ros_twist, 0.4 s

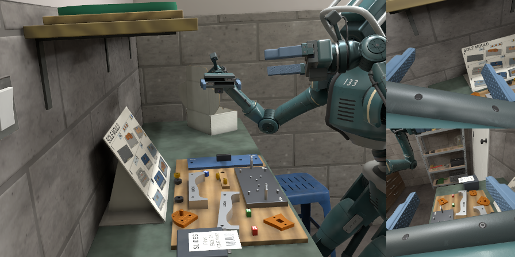R 475 -156 340, 0 100 -7, 100 1 5, 110. L 408 305 458, 97 -24 -7, -25 -89 -39, 110. Base. Camera 600 1147 547, -1 -97 -26, -100 3 -5

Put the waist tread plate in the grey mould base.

right_twist: {linear: {x: 0.000, y: 0.000, z: 0.000}, angular: {x: 0.00, y: 0.00, z: 0.00}}
right_gripper: {position: 0.110}
left_twist: {linear: {x: 0.034, y: -0.014, z: -0.069}, angular: {x: -0.20, y: 0.29, z: 0.05}}
left_gripper: {position: 0.110}
cmd_vel: {linear: {x: 0.000, y: 0.000}, angular: {z: 0.000}}
